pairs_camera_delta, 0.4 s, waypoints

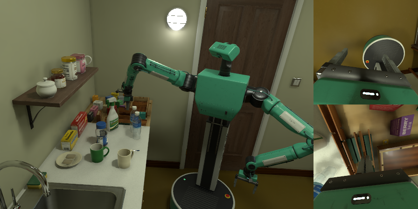R -249 34 1862, -6 91 40, 4 -40 91, 3. L 584 559 1454, -6 91 41, -89 -23 39, 110. Base. Camera 1804, 6 -91 -41

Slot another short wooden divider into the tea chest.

R: position x=+14 y=-32 z=+7 rotation rx=-1.3 ry=+22.9 rz=+10.2 grip=-3 | L: position x=+0 y=+0 z=+0
